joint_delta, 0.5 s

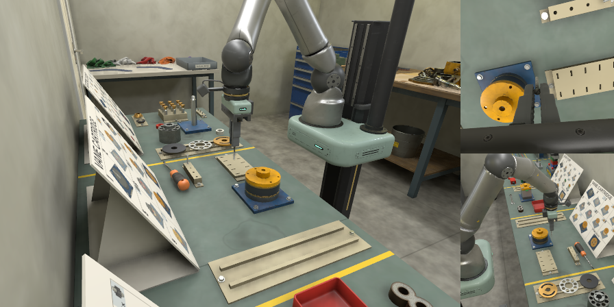R joints 21 31 48 113 -30 49 -128, 478 137 144, 0 0 -100, -14 -99 0, 8. Torso joints 515. Base. Camera 816 794 447, -40 -81 -42, -90 44 2

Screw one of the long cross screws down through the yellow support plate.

R456519615550430514272492
